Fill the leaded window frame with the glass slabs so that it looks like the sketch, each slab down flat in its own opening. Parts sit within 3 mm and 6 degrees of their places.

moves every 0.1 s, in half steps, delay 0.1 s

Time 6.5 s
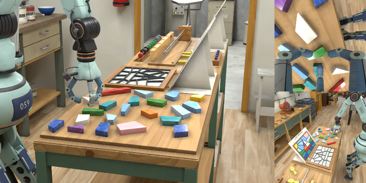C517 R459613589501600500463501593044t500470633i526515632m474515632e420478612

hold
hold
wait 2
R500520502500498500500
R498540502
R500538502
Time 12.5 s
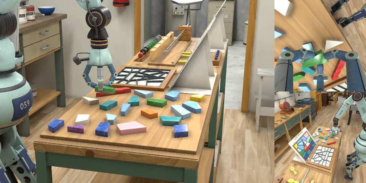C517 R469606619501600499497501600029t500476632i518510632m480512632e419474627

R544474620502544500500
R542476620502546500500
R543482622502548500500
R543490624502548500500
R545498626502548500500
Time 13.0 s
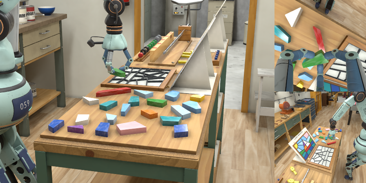C517 R481600652501600499540501592029t500476632i518510632m480512632e422476640

R545504624502548500500
R543510622502548500500
R543514624502548500500
R545518624502548500500i489495494m513490491
R545520624502546500500
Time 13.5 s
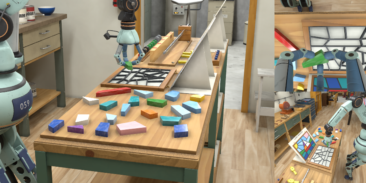C517 R493602686500600499576501565029t500476632i518510632m480511632e432486657

R543522622502544498500
R543524624502544498500
R543528622502540498500
R539530615502534500500
R534528597502528500500
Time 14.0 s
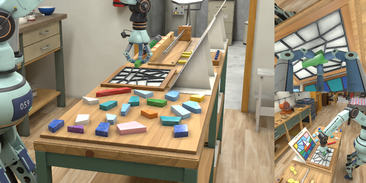C517 R504609719500600499595501531029t500475632i517510631m480511632e441506676

R527524574502522498500
R517520546502512498500
R509516525502504498500
R506510511502502500500
Rt500510494i491495495m513489490
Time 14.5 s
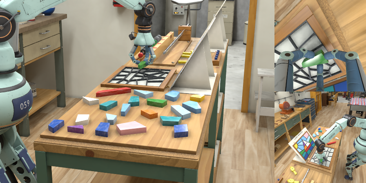C517 R508613731500600500598500521029t500475633i517510631m480511632e444518683

hold
R500500500
hold
hold
R500502500498500498500
R500506502493498497500
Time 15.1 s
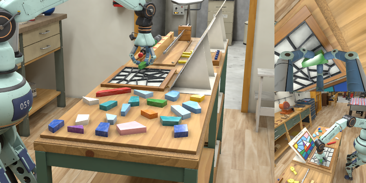C517 R508614731501600499598500521029t500475633i517510631m479511632e444519683

R501510504489498496500
R501512506491498496500
R501512504
R500510500t500511493i492495496
R500508498
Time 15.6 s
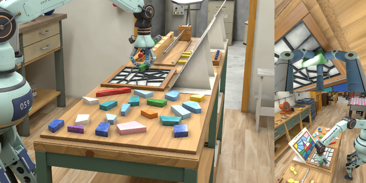C517 R508617732503600494598498522029t500475633i517510632m479511632e444522686

R500510500
R500510500
R500508500
hold
hold
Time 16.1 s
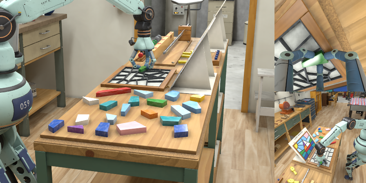C517 R508619732503600494598498522029t500475633i517510632m479511632e444523686

Rt500509495i494496497m511491492
Rt500503498i498498499m505496497
R500498500t500499500i501500500m499500500
R500496500t500497500i503502500m497502500
R500490500t500495500i504503500m495503500
R500484500
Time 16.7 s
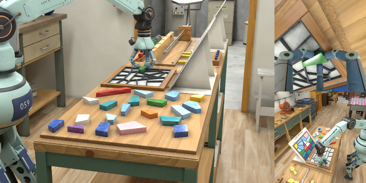C517 R508618731503600494598498522034t500472633i519511632m477512632e444522686

R500480500t500499500i505503500m498501500
R500478500m500501500
R500484500
R500492500
R500496500
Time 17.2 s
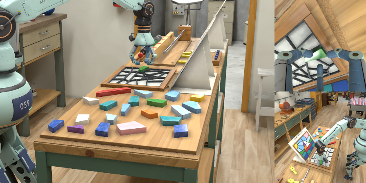C517 R508613731503600494598498522040t500471633i524514632m475514633e443520685

hold
hold
hold
R498498478500502500500t500497500i503502501m497502500
R494494450
R490488420500506500500
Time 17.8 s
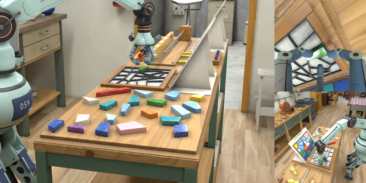C517 R508613726503600494598498521045t500469633i526515633m473515633e443516682

R486484397500508500500i502501500
R485482383502510500500
R484480379502510500500
R483478375500510502500
R483478375500512502500
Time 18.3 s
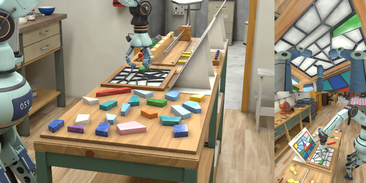C517 R504608695503600495599497512048t500468633i528516633m472516633e440497664

R485480374500514502500
R486484376502512502500
R484490377502512502500
R483496373500514502500
R485502373500514502500
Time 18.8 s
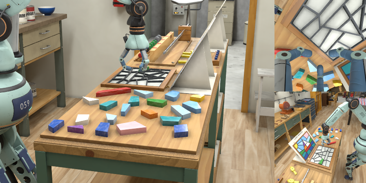C517 R499605661502600497600498500048t500468633i528516633m472516633e435486646

R485508374502512502500
R485512374502512500500
R483514373500512500500
R483516375500512502500
R485516374500512502500
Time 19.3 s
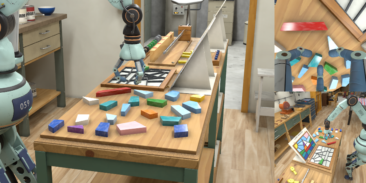C517 R495608626501600500599499489048t500468633i528516633m472516633e434484630

R486518378498510500500
R485518385498510500500
R487518403498508500500
R491516424498506500500
R494514450
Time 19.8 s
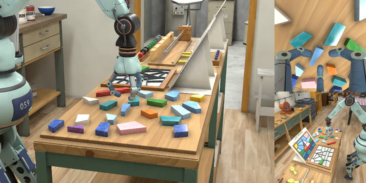C517 R491613598500600500598500480048t500468633i528516633m472516633e434488616

R497508472
R500504488
R499502496
hold
hold
hold
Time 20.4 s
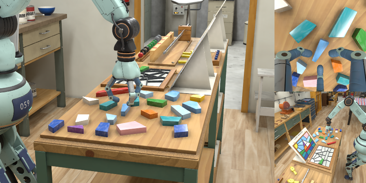C517 R491614594500600499598499480048t500468633i528516633m472516633e435489614

R500512500
R498524500
R498528500
R500526500502502498500
R500518500
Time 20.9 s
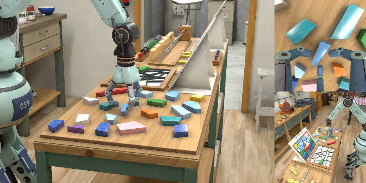C517 R491619594501600500598499480048t500468633i528516633m472516633e437492613

R500510500500500500500
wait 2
R500500500
hold
Rt500504500i496497500m504498500
hold
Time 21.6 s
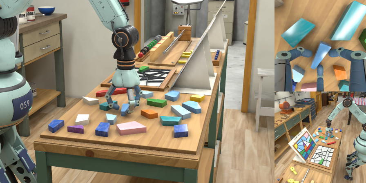C517 R491621594501600500598499480046t500469633i527516633m473516633e438492613

Ri495497500m504498500
Rt500506500i495498500m504498500
Rt500506500i495498500m504498500
Ri495497500m504497500
Rt500503500i495497500m504497500
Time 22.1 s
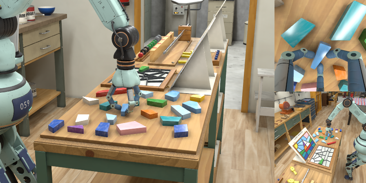C517 R491621594501600500598499480031t500477633i520512633m479512633e438492613

Rt500498500i495497500m504497500
Ri495497500m499500500
Ri495496499
Ri495496499
Ri495496499m499501500
